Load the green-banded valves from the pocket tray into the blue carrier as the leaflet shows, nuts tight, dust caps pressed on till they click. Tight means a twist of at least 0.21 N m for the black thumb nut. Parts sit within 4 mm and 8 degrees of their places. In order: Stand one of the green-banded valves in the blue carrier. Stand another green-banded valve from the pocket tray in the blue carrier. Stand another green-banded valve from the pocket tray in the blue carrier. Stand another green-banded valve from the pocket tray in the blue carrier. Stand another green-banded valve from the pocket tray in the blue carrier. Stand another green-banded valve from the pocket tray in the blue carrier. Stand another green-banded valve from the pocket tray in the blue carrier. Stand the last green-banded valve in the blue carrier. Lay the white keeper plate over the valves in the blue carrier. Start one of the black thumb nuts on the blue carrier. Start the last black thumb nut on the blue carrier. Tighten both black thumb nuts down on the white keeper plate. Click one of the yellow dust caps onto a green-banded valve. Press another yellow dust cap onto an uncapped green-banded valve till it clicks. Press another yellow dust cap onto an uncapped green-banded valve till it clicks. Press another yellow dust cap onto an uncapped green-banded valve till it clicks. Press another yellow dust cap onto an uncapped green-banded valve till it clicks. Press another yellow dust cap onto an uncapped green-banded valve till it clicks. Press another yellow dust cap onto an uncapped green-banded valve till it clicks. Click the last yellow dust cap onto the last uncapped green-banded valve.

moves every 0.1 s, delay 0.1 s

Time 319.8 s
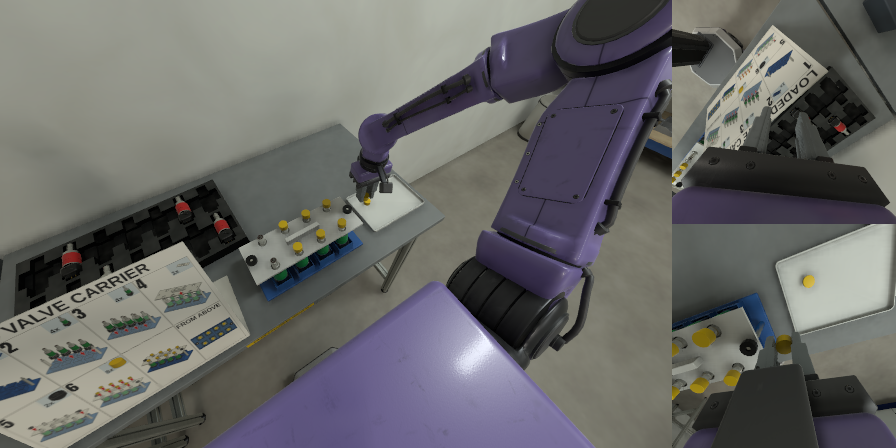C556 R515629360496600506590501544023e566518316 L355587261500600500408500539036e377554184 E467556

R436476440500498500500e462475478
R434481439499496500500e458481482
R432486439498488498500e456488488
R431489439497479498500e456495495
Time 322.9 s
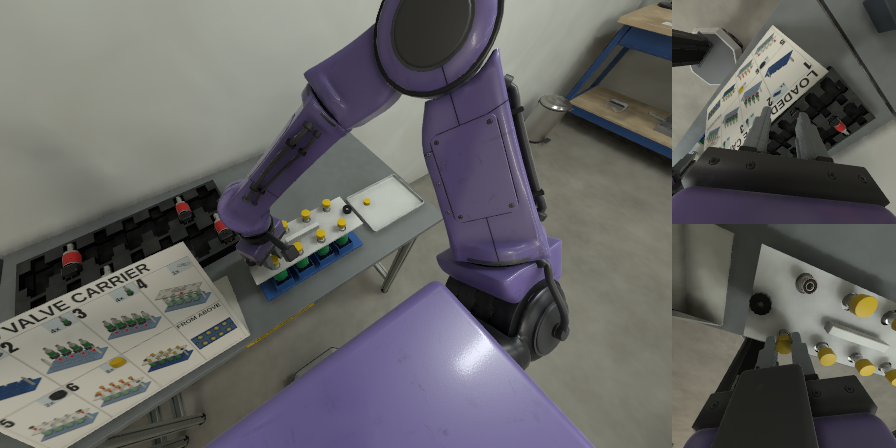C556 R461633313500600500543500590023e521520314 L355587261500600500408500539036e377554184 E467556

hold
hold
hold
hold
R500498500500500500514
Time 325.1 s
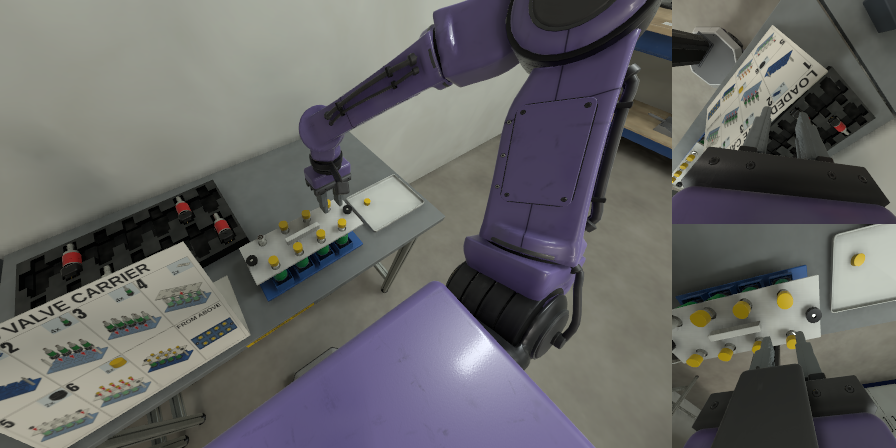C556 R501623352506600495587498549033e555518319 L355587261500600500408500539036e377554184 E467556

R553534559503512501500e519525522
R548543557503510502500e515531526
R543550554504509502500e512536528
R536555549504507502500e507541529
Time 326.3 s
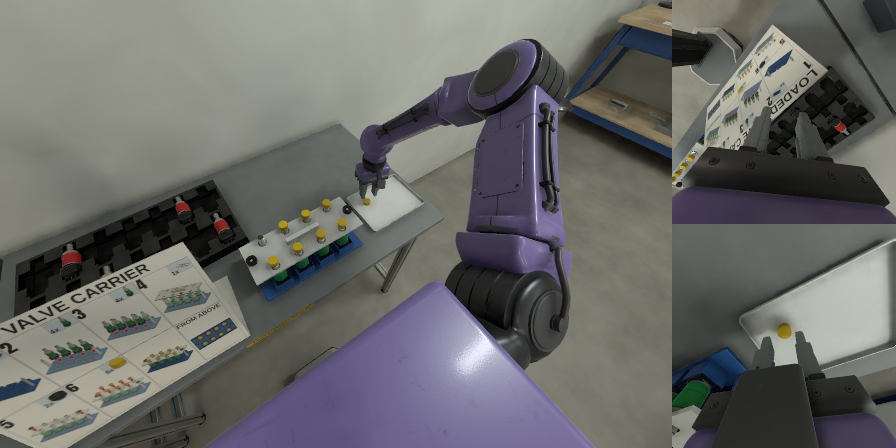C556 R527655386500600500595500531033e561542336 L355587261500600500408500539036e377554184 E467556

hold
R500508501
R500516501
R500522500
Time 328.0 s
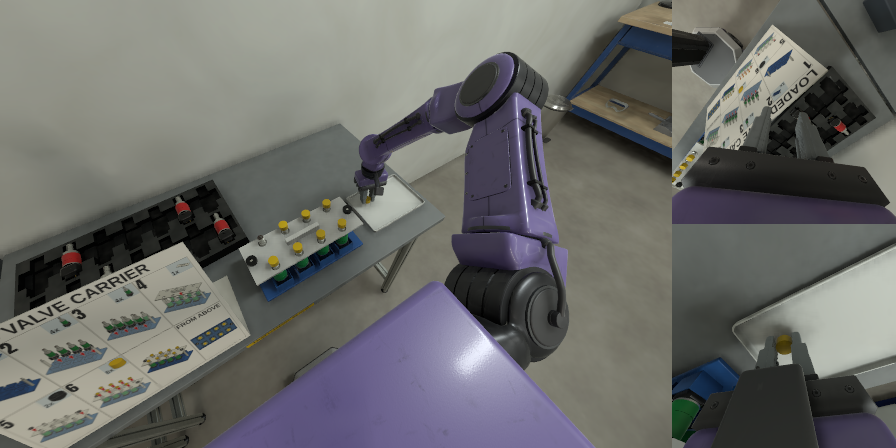C556 R526659385500600500595500532023e560544336 L355587261500600500408500539036e377554183 E467556

R469436479500499499500e495457478
R460434471500497498500e490456475
R453438464499492498500
R447444460499486498500
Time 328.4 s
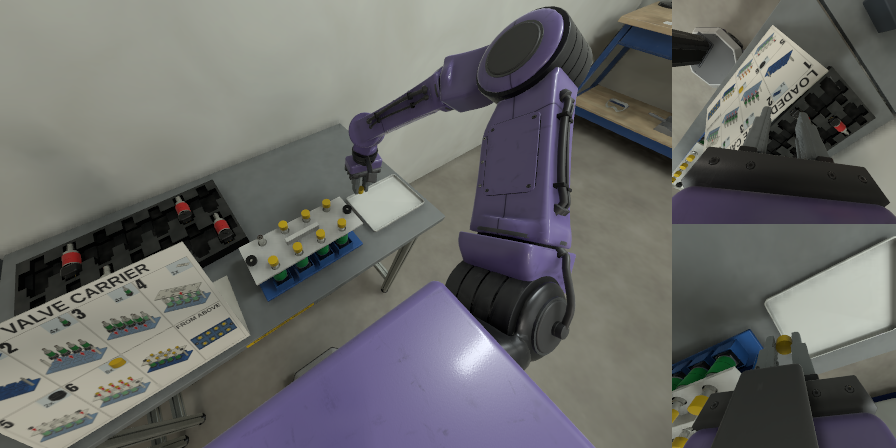C556 R515638378501600501594499534023e558530329 L355587261500600500408500539036e377554184 E467556

R443452455499481499500
R439458452499479499500e479477482
R436466450499477500500
R434472448499476500500
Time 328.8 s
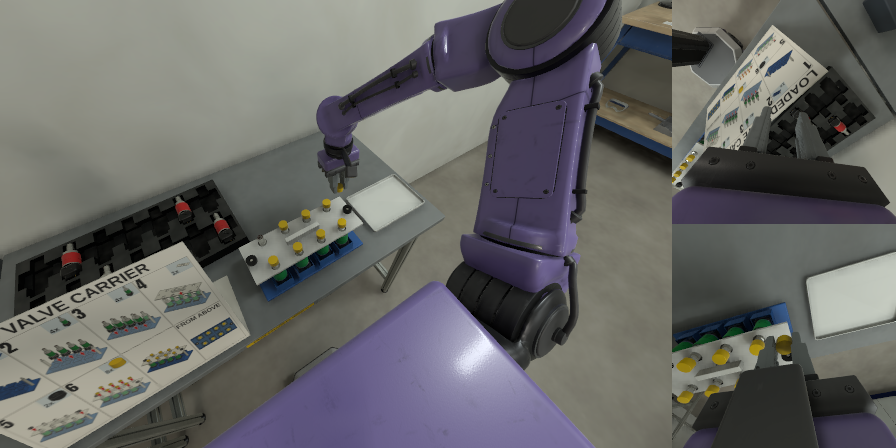C556 R496624363502600501585498553023e551521323 L355587261500600500408500539036e377554184 E467556

R432480447499476500500
R431485446499477501500e462495492
R430492447499478501500e458500494
R429496447499479502500e455505495
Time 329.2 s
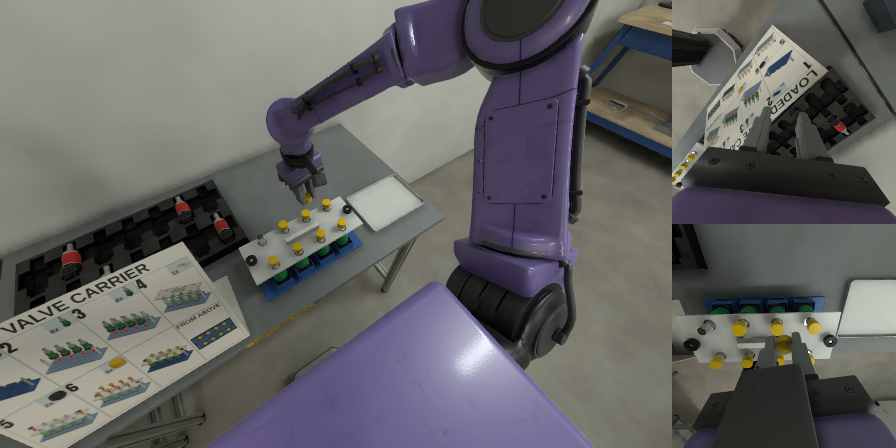C556 R474618347502600501568498573023e539518319 L355587261500600500408500539036e377554184 E467556

R432501451499483502500e452507493
R437505455499487502500e453510492
R452509466e461510493
R467512477e472510496
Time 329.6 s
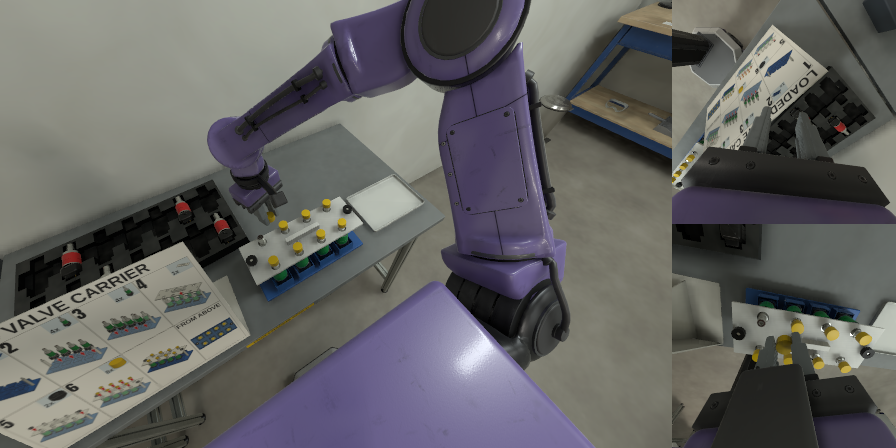C556 R454619332501600501555499583023e524521317 L355587261500600500408500539036e377554184 E467556

R483510488
R493506495
hold
hold
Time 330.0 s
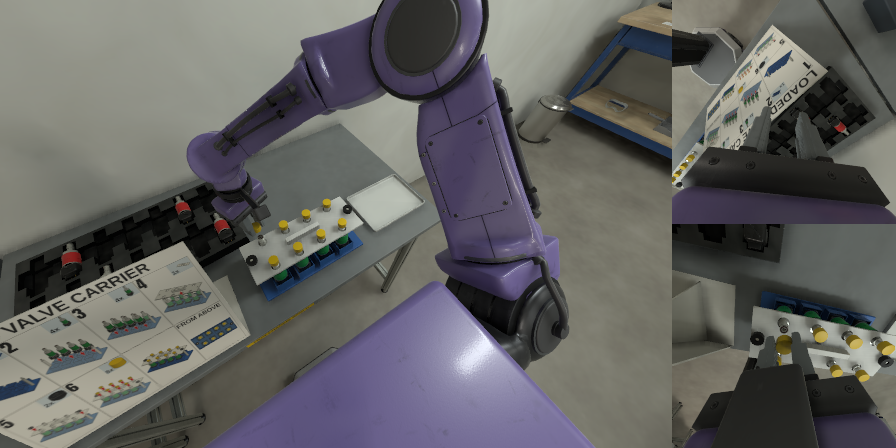C556 R450621329500600500555500584023e520522316 L355587261500600500408500539036e377554184 E467556

hold
hold
R500509500
R500517501
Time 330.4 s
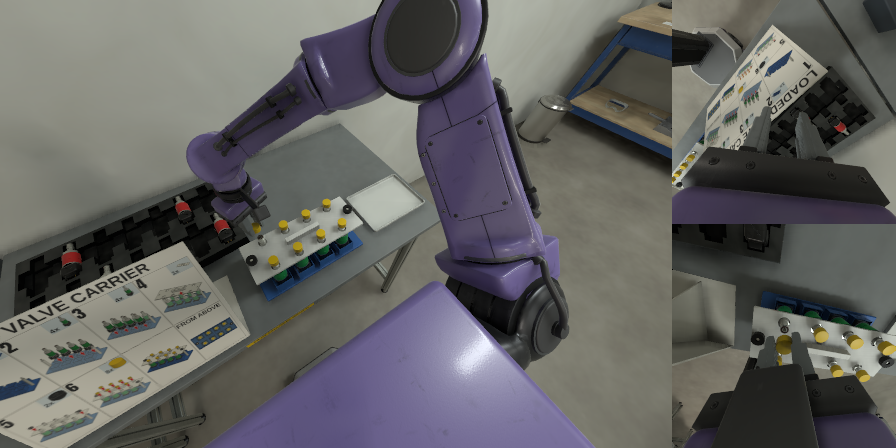C556 R450621329500600500555500584023e520522316 L355587261500600500408500539036e377554184 E467556

R500525501
R500526501
R500523501
R500519500
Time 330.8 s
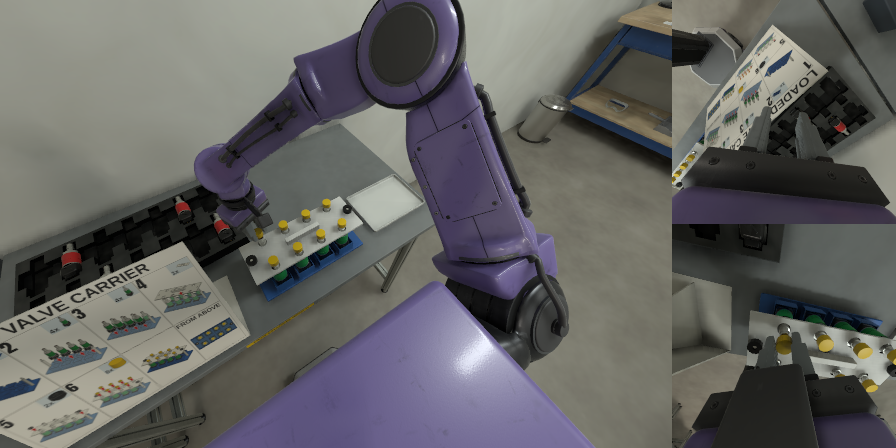C556 R450629329500600500555500584023e517526317 L355587261500600500408500539036e377554184 E467556

R500515500
R500513500
R500509500
hold
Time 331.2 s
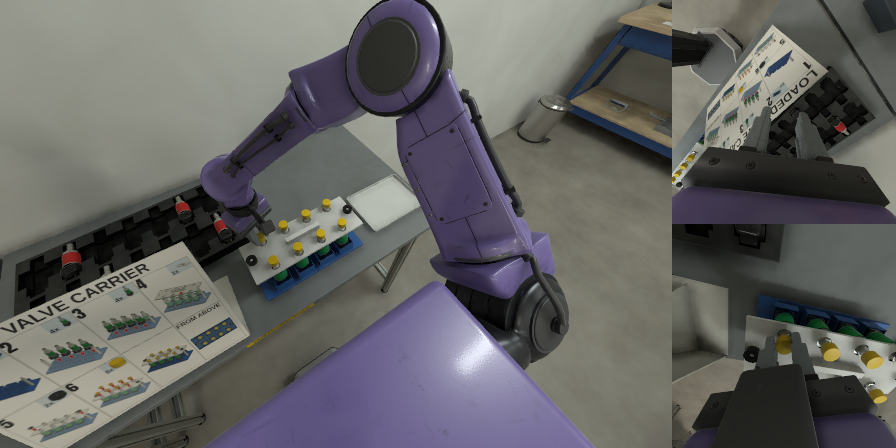C556 R449633330500600500555500584023e515527318 L355587262500600500408500539036e377554184 E467556

hold
hold
R500502500
R500499500
R500498500
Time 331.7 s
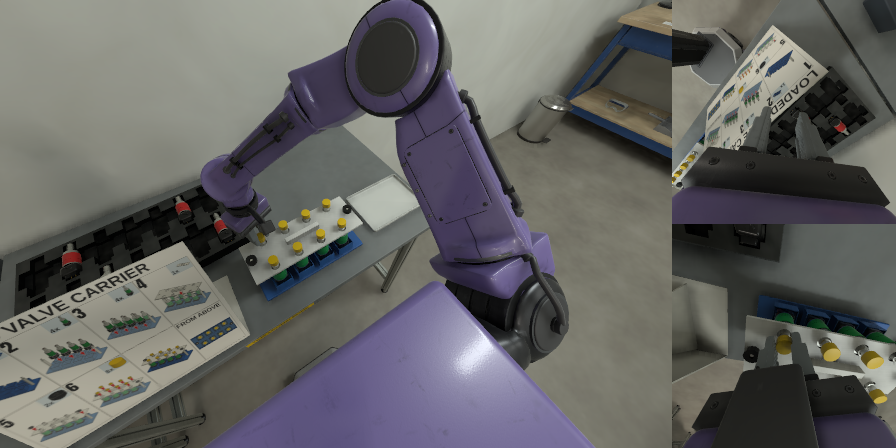C556 R449633330500600500555500584023e515527318 L355587261500600500408500539036e377554184 E467556

hold
hold
hold
R501498500500500500515
R501499500500500500510
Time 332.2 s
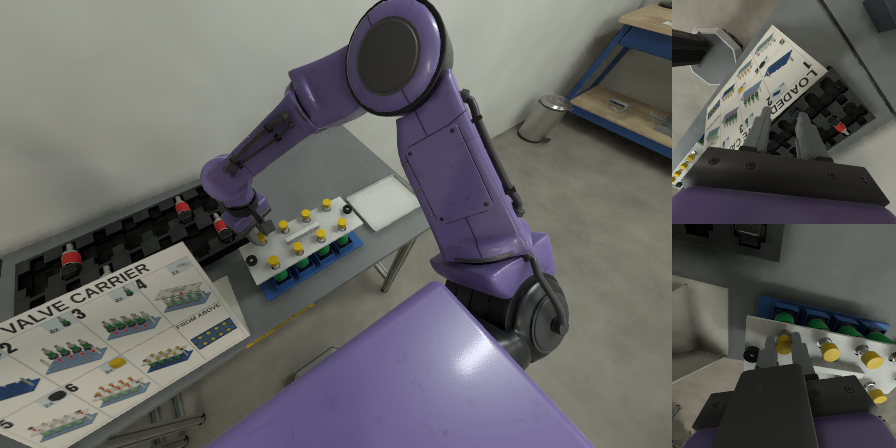C556 R449633329500600500555500584023e516527318 L355587261500600500408500539036e377554184 E467556

hold
hold
R501498500
R503490501
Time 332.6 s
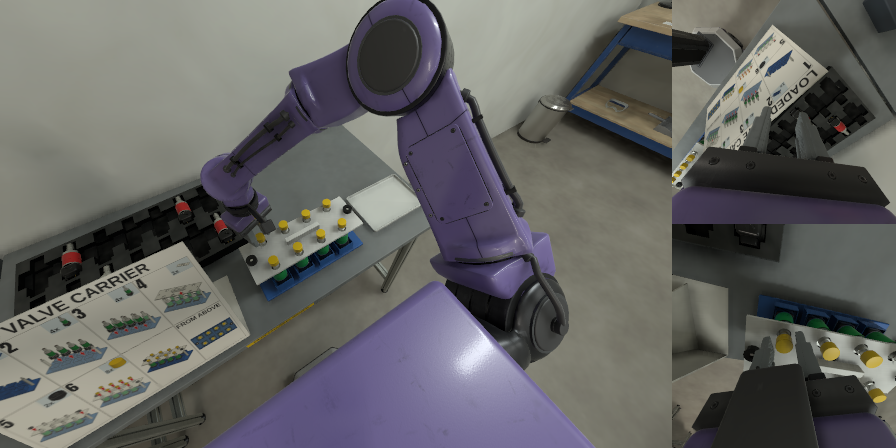C556 R450633330500600500555500584033e516527318 L355587261500600500408500539036e377554184 E467556

R507478503500500500540
R519465508499500499540e529484502
R531455513498500499531
R540451517499500500500
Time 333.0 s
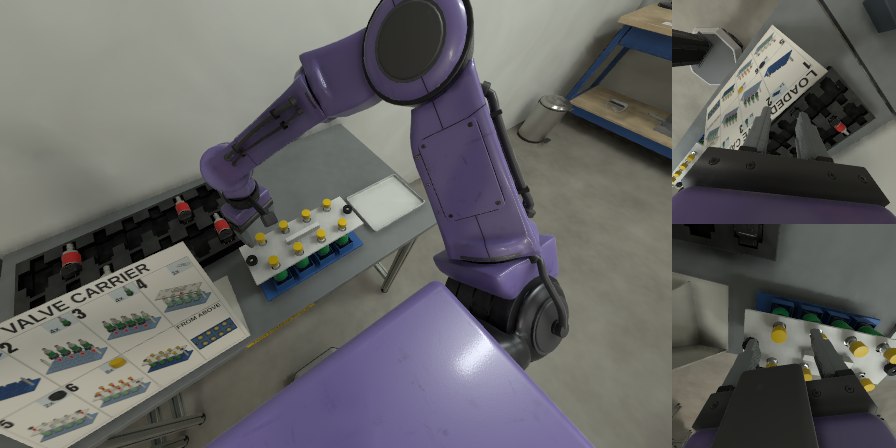C556 R454624332500600500555500584085e523523318 L355587261500600500408500539036e378554184 E467556

R542452518
R536460515501500500500
R527470511
R515482506
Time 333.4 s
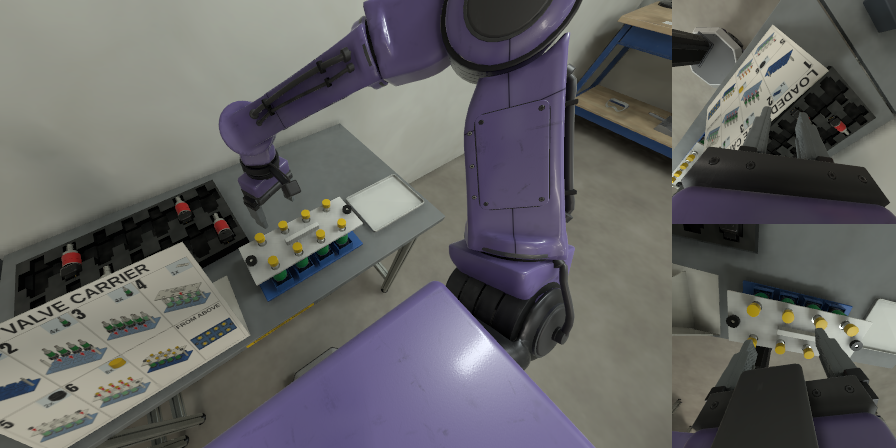C556 R466610337499600500555500584085e538516316 L355587261500600500408500539036e377554184 E467556

hold
hold
R501500501
hold
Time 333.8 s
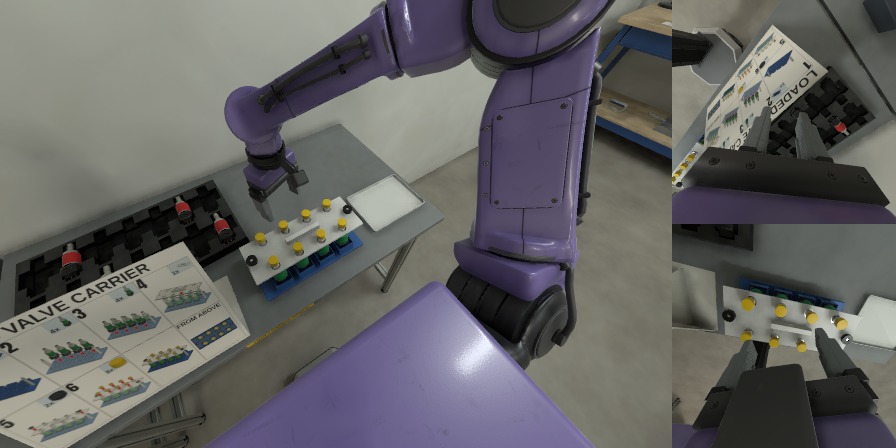C556 R468608337500600500555500584085e540515316 L355587261500600500408500539036e377554184 E467556

hold
hold
hold
hold
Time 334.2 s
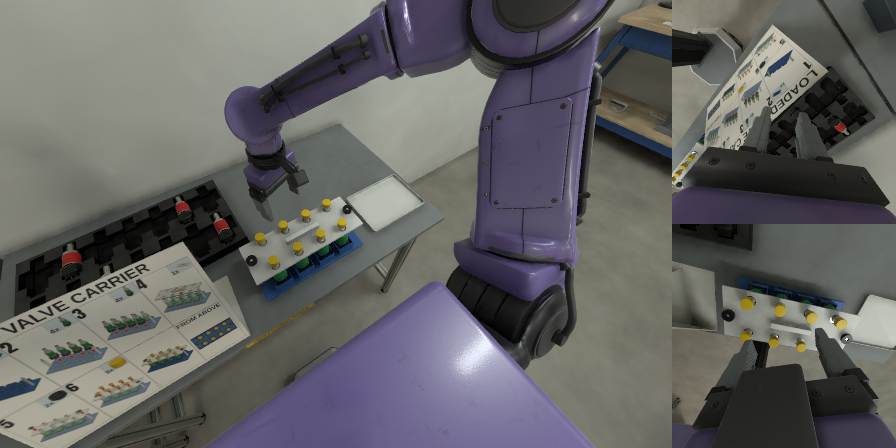C556 R468608338500600500555500584085e540515316 L355587261500600500408500539036e377554184 E467556

hold
hold
hold
hold
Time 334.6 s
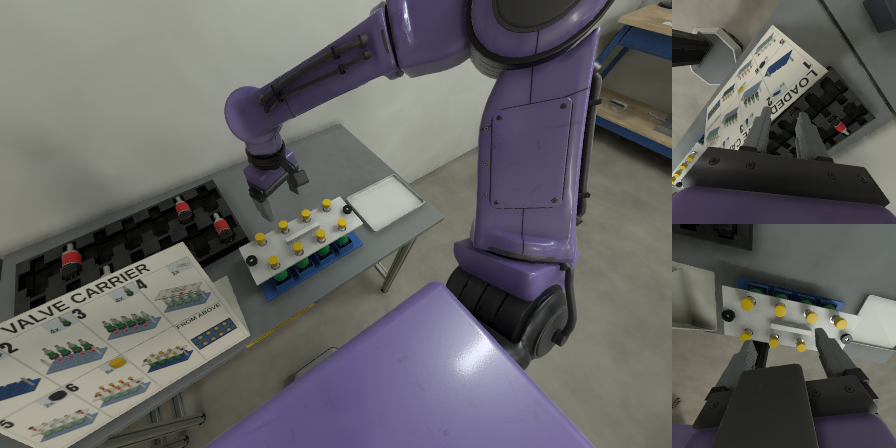C556 R468608338500600500555500584085e540515316 L355587261500600500408500539036e377554184 E467556

done
